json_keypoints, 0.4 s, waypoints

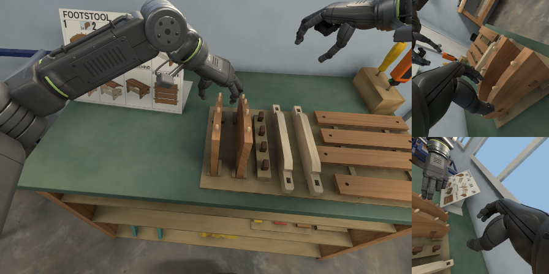R 560 -262 1048, 24 24 -94, 66 67 34, 50, tips 13 8 104, 20 70 105, 5 71 105, -8 34 56, -18 33 50. L 524 -60 952, 25 -4 -97, 17 99 0, 55, tips 13 -6 105, 20 -73 105, 5 -73 105, -8 -34 56, -18 -33 50. Base. Head -4 51. Camera 153 -7 1273, 62 -4 -79, -6 -100 0
{"right": {"points": [531.0, -291.1, 1160.3, 537.2, -285.5, 1035.7, 583.2, -239.1, 1059.4], "thumb": [12.9, 8.3, 104.4], "index": [19.6, 70.3, 105.4], "middle": [5.5, 70.6, 105.3], "ring": [-8.3, 34.0, 55.7], "little": [-17.5, 32.9, 50.1]}, "left": {"points": [493.2, -54.6, 1067.9, 529.9, -22.9, 951.9, 517.5, -96.6, 951.9], "thumb": [12.8, -5.9, 104.7], "index": [19.6, -73.2, 105.4], "middle": [5.5, -73.2, 105.1], "ring": [-8.3, -34.0, 55.9], "little": [-18.2, -33.2, 50.4]}, "base": [0.0, 0.0, 0.000], "head": [-0.063, 0.883]}

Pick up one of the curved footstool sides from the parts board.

{"right": {"points": [531.1, -291.3, 1160.3, 537.3, -285.8, 1035.6, 583.3, -239.4, 1059.4], "thumb": [13.0, 8.8, 104.5], "index": [19.5, 70.2, 105.5], "middle": [5.4, 70.3, 105.3], "ring": [-7.7, 34.0, 55.7], "little": [-18.0, 32.9, 49.5]}, "left": {"points": [493.1, -56.1, 1062.6, 529.3, -25.3, 946.6, 517.4, -96.9, 946.6], "thumb": [12.8, -8.2, 104.7], "index": [19.6, -70.8, 105.4], "middle": [5.4, -70.7, 105.1], "ring": [-8.3, -34.0, 56.0], "little": [-17.8, -32.8, 49.8]}, "base": [0.1, 0.0, 0.000]}
